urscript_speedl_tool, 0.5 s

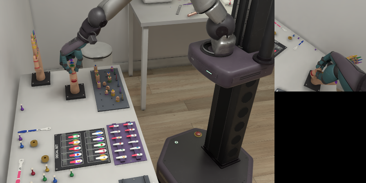R -250 701 1123, -1 100 1, -99 0 -16, 10, tips 14 33 124, 24 56 126, 6 58 125, -10 41 57, -22 42 51. Base. Camera 1629, 1 58 81, 100 -1 0

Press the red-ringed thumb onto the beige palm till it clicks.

speedl(in_tool([-0.006, 0.003, 0.000, 0.00, 0.00, 0.00]), a=5)
rq_move(255)
set_thumb([0.000, 0.000, 0.000])
set_index([0.000, 0.000, 0.000])
set_middle([0.000, 0.000, 0.000])
set_ring([0.000, 0.000, 0.000])
set_little([0.000, 0.000, 0.000])
set_base([0.000, 0.000, 0.000])
